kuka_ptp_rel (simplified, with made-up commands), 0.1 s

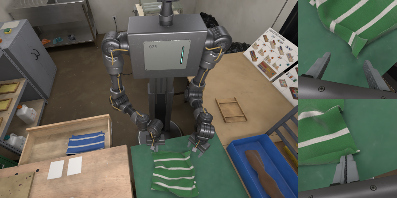R joints 6 8 -43 100 -15 -89 59, 390 -65 868, 24 0 -97, 0 -100 0, 3. L joints -1 -10 0 108 -15 -101 -38, 420 167 911, 10 -11 -99, -78 -62 -1, 72. Torso joints 944. Base. Camera 784 -81 1864, -63 -1 -77, 2 100 -4

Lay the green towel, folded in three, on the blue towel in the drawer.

R: PTP_REL {A1 0.00, A2 -0.03, A3 0.02, A4 0.07, A5 -0.01, A6 -0.10, A7 -0.02}
R: GRIP(5.5)
L: PTP_REL {A1 0.70, A2 0.13, A3 -0.41, A4 -0.60, A5 1.93, A6 -0.75, A7 -5.35}
